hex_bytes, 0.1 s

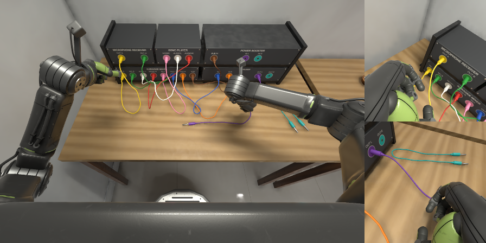R 255 543 442, -12 89 45, 98 17 -6, 15, tips 17 26 106, 17 68 108, 6 44 74, -10 41 66, -22 39 60. L -235 372 436, 53 66 54, 80 -18 -57, 15, tips 17 -26 107, 17 -68 108, 6 -44 74, -10 -40 66, -21 -39 59. Base. Head 0 58. Camera 639, 0 85 53, 100 0 0

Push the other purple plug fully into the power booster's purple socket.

7FB8017FA800800800D818008008008008008008008008008008008008008008007FD8027F9800800800D838008008008008008008008008008008008008008008007E38417FF800800
